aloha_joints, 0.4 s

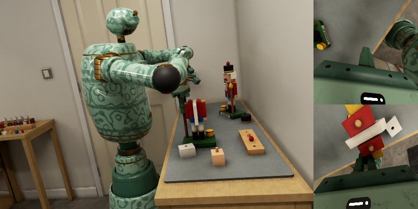R joints 85 38 -85 132 120 -116 148, 339 -124 966, 0 0 -100, -28 -96 0, 12. L joints 95 33 -90 128 123 -110 55, 349 100 990, 0 0 -100, -97 -25 0, 0. Torso joints 328. Base. Camera 434 -1159 1255, -20 95 -23, 97 17 -15
[1.663, 0.581, -1.568, 2.235, 2.154, -1.922, 0.954, 0.00, 1.491, 0.667, -1.479, 2.299, 2.102, -2.030, 2.576, 0.11, 0.328, 0.000, 0.000, 0.000]

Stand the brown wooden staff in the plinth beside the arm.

[1.664, 0.581, -1.568, 2.235, 2.155, -1.922, 0.954, 0.00, 1.491, 0.666, -1.480, 2.298, 2.103, -2.030, 2.576, 0.21, 0.328, 0.000, 0.000, 0.000]
